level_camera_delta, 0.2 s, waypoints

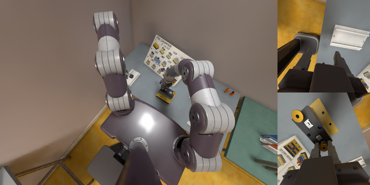R 213 767 367, 0 100 0, -86 0 -50, 25. L -132 764 426, 0 100 1, 57 -1 82, 66. Base. Camera 913, 0 92 38, 100 0 0

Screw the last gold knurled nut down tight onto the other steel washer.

R499501500501530500475 L500500500500500500500 B500500500
